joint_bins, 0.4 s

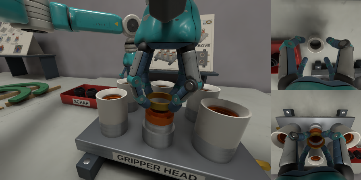R joints 99 7 -69 90 93 -92 40, 312 108 143, 0 1 -100, 45 89 1, 43, tips 0 -28 123, 28 0 123, 0 29 122, -29 0 122. L joints 74 62 -68 88 -93 83 15, 538 317 85, 9 -1 -100, 89 -45 9, 75, tips 0 44 123, 44 0 123, 0 -44 123, -44 0 123. Torso joints 405. Base. Head 34 21. Camera 154 52 217, 78 52 -35, 56 -83 0

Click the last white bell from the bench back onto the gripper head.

127 128 127 129 127 129 129 57 128 128 128 128 128 128 128 128 128 128 128 128 125 127 127 128 126 125 128 153 128 128 128 128 128 128 128 128 128 128 128 128 128 128 128 128 128 128
